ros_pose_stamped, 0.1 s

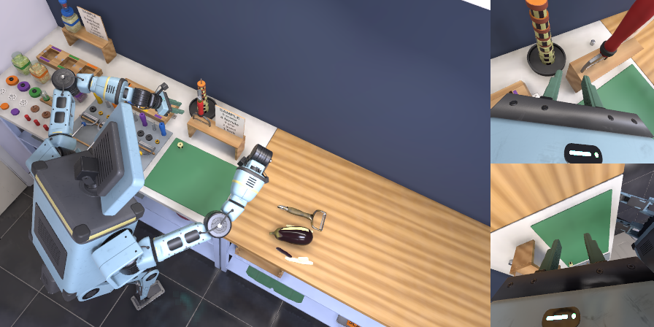R 611 -204 181, -26 26 -93, -94 -30 18, 44. L 616 245 188, 72 -26 -65, -34 -94 0, 38. Base. Camera 100 -737 1612, 35 34 -87, 77 -64 5
right_pose: {position: {x: 0.6107, y: -0.2038, z: 0.1807}, orientation: {x: -0.784, y: 0.592, z: 0.185, w: 0.028}}
right_gripper: {position: 0.0441}
left_pose: {position: {x: 0.6158, y: 0.2452, z: 0.1884}, orientation: {x: 0.894, y: -0.155, z: 0.414, w: 0.075}}
left_gripper: {position: 0.0377}
base: {forward: 0.0000, left: 0.0000, turn_left: 0.000}

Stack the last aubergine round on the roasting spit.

right_pose: {position: {x: 0.6107, y: -0.2039, z: 0.1804}, orientation: {x: -0.784, y: 0.592, z: 0.185, w: 0.028}}
left_pose: {position: {x: 0.5956, y: 0.2297, z: 0.1684}, orientation: {x: 0.904, y: -0.073, z: 0.420, w: 0.037}}
